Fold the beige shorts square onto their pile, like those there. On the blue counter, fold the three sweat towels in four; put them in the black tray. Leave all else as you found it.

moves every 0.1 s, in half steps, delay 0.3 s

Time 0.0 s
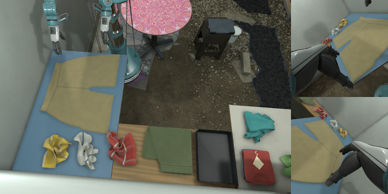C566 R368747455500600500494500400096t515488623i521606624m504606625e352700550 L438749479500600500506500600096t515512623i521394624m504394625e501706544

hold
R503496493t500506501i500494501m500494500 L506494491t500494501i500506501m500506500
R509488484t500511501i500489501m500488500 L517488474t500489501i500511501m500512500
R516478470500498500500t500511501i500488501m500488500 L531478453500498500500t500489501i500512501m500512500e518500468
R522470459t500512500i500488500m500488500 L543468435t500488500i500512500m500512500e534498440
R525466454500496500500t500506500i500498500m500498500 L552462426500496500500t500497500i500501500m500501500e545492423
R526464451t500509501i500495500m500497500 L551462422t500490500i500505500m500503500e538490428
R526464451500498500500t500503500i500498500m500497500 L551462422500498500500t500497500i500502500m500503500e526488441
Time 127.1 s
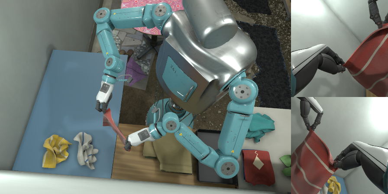C566 R454707329482588456465453419000t516539625i522550626m503546625e452678441 L485707289458588479579547539000t514464625i522449626m504453625e583699269

hold
hold
hold
hold
hold
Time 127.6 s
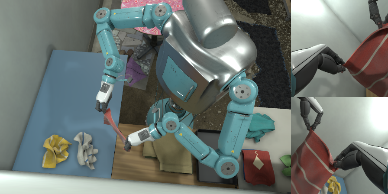C566 R454707329481588456465453419000t516539625i522550626m503546625e452679441 L485707289458588479579547539000t514464625i522449626m504453625e583699269

hold
hold
hold
hold
hold
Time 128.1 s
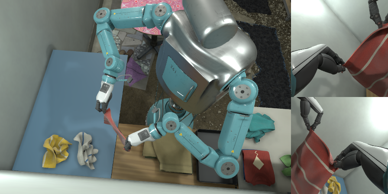C566 R454707329482588456465453419000t516539625i522550626m503546625e452679441 L485707289458588479579547539000t514464625i522449626m504453625e583699269

hold
hold
hold
hold
hold
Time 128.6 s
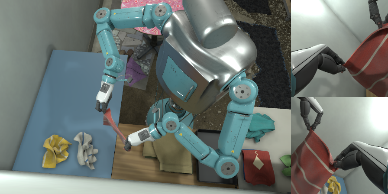C566 R454707329482588456465453419000t516539625i522550626m503546625e452679441 L485707289458588479579547539000t514464625i522449626m504453625e583699269

hold
hold
hold
hold
B500497499
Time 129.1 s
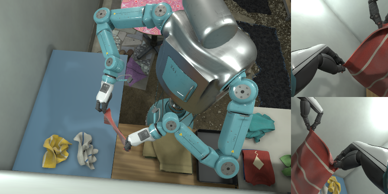C566 R454707329482588456465453419000t516539625i522550626m503546625e452679441 L485707289458588479579547539000t514464625i522449626m504453625e583699269

B499489496
B499479492
B498470488
B498461484
B497453481
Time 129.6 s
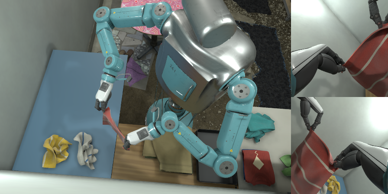C566 R451707333481588457465453419000t516539625i522550626m503546625e450679446 L482708293457588480579547538000t514464625i522449626m504453625e580699272

B497447479
B496442477
B496438475
B496435474
B495433474
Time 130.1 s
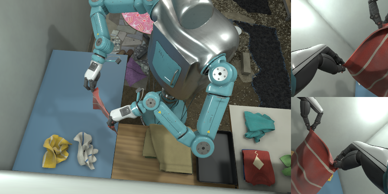C566 R433707365478588458459453422000t516539625i522550626m503546625e441679477 L460708322456588483582547532000t514463625i522449626m504453625e557699294

B495433474
B495435474
B496438475
B496442476
B497447479
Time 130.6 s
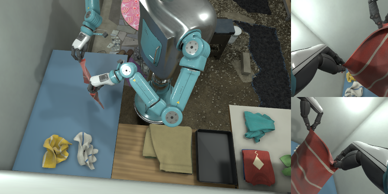C566 R412707410474588460451453427000t515539625i522550626m503546625e431679520 L435707365455588487585547524000t514463625i522449626m504453625e528699327

B497454482
B498461485
B498470488
B499479491
B500489495
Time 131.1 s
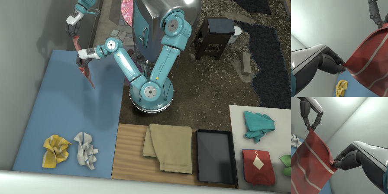C566 R399707446471588462445452431000t515539625i522550626m503546625e427679554 L419707399454588491587547517000t514463625i522449626m504453625e508699354

hold
hold
hold
hold
hold
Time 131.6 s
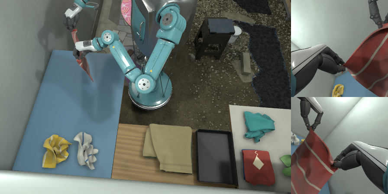C566 R397707453470588463444453432000t515539625i522550626m503546625e426679561 L416707405454588492587547516000t514463625i522449626m504453625e504699359

hold
hold
hold
hold
hold
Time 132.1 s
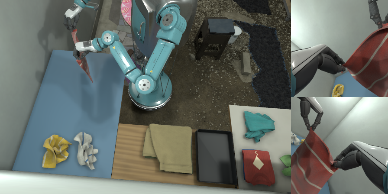C566 R397707453470588463444453432000t515539625i522550626m503546625e426679561 L416707405454588492587547515000t514463625i522449626m504453625e504699359

hold
hold
hold
hold
hold
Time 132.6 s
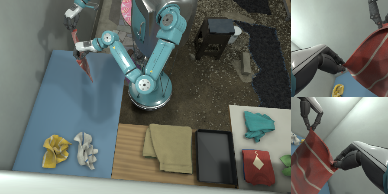C566 R397707453470588463444453432000t515539625i522550626m503546625e426679561 L416707406454588492587547515000t514463625i522449626m504453625e504699359

hold
hold
hold
hold
hold
